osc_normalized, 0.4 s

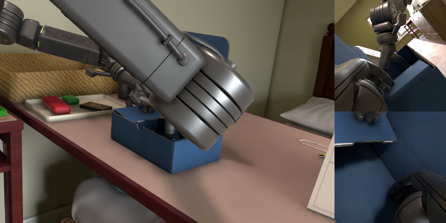R 516 -27 815, 0 0 -100, 92 39 0, 56, tips 13 9 105, 17 78 105, 3 77 105, -11 79 102, -23 80 90. L 504 119 870, 3 -44 -90, -8 89 -44, 47, tips 13 -10 105, 18 -69 105, 3 -70 105, -10 -69 102, -23 -71 92. Base. Camera -1 -614 1124, 61 74 -27, 79 -61 10

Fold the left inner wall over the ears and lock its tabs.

[0.000, 0.000, 0.000, 0.000, 0.000, 0.000, -0.61, 0.000, 0.000, 0.000, 0.000, 0.000, 0.000, 0.000, 0.000, 0.000, 0.000, 0.000, 0.000, 0.000, 0.000, 0.000, 0.004, -0.035, -0.049, 0.517, 0.039, -0.012, -0.13, 0.000, 0.000, 0.000, -0.006, -0.004, 0.000, 0.000, 0.000, 0.000, 0.000, 0.000, 0.000, 0.000, 0.000, 0.000, 0.000, 0.000, 0.000]
